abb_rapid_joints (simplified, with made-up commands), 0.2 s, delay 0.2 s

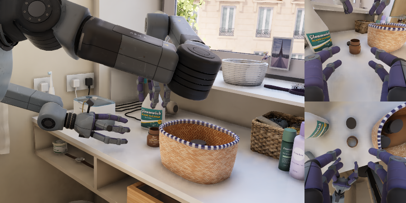R joints -26 71 36 108 -104 104 -19, 458 -490 1032, 1 0 -100, -90 -43 -1, 76, tips 22 -48 176, 22 47 176, -22 47 175, -22 -48 176. L joints 62 10 -101 81 -137 -7 -70, 463 -384 911, 15 -97 -21, -99 -16 0, 85, tips 22 52 176, 22 -52 176, -22 -51 176, -22 51 176. Torso joints 692. Camera -684 -468 1313, 97 -2 -24, -1 -100 4
T_ROB_R: MoveAbsJ [-25.6,70.8,36.3,108.1,-103.8,103.6,-19.2], v10, fine, tool0;
T_ROB_R: g_MoveTo 75.6;
T_ROB_R: Set_thumb [22.0,-47.8,176.2];
T_ROB_R: Set_index [22.1,47.0,175.8];
T_ROB_R: Set_middle [-22.1,47.3,175.4];
T_ROB_R: Set_ring [-22.1,-47.5,175.8];
T_ROB_L: MoveAbsJ [62.5,9.6,-101.0,81.4,-136.6,-6.7,-70.0], v10, fine, tool0;
T_ROB_L: g_MoveTo 85.0;
T_ROB_L: Set_thumb [22.3,51.9,176.1];
T_ROB_L: Set_index [22.1,-52.2,176.3];
T_ROB_L: Set_middle [-22.1,-50.9,175.9];
T_ROB_L: Set_ring [-22.1,51.1,175.9];
Set_torso [692.4];

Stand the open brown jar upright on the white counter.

T_ROB_R: MoveAbsJ [-25.4,71.0,36.6,108.2,-103.4,104.4,-19.0], v10, fine, tool0;
T_ROB_R: g_MoveTo 75.4;
T_ROB_R: Set_thumb [22.0,-47.8,176.3];
T_ROB_R: Set_index [22.1,47.3,175.9];
T_ROB_R: Set_middle [-22.1,47.7,175.4];
T_ROB_R: Set_ring [-22.1,-47.2,175.8];
T_ROB_L: MoveAbsJ [62.4,9.7,-101.0,81.4,-136.6,-6.6,-70.0], v10, fine, tool0;
T_ROB_L: g_MoveTo 84.7;
T_ROB_L: Set_thumb [22.3,52.6,176.1];
T_ROB_L: Set_index [22.1,-51.8,176.3];
T_ROB_L: Set_middle [-22.1,-51.3,175.9];
T_ROB_L: Set_ring [-22.1,50.7,176.1];
